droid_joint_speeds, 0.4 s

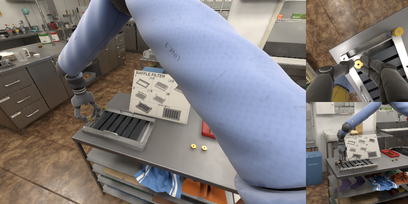R joints 124 -19 -141 79 -31 42 -105, 789 267 91, 0 0 -100, 52 -86 0, 15, tips 0 -18 176, 15 17 177, -15 21 178. Torso joints 652. Head -9 35. Camera 144 -14 634, 80 -12 -58, -15 -99 0

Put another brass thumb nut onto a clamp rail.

[-0.07, 0.06, 0.28, 0.06, -0.35, -0.13, -1.36, 1.00, 0.000, 0.000, 0.000, 0.000, 0.000, 0.000, 0.000, 0.000, 0.000, -0.006, 0.00, 0.00]
